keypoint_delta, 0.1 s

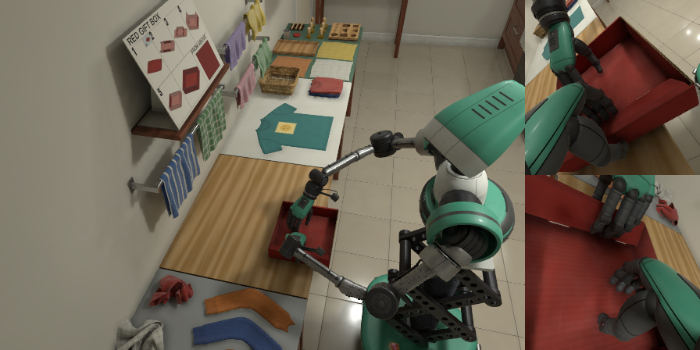R 94 1286 1058, -1 100 0, -72 -1 -69, 47, tips 16 22 123, 21 87 125, 5 82 125, -12 85 122, -27 87 109. L 72 1268 907, 1 100 4, -25 4 -97, 42, tips 15 -18 124, 21 -76 125, 3 -76 125, -12 -76 122, -27 -78 109. Base. Camera 1303, -4 68 73, 100 6 0

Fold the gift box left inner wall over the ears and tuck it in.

R502519503513497512497502496t499488501i500496500m500501501r500500500 L499510502498497489495505480t500500501m501500501r500500500l500500500 B500500500
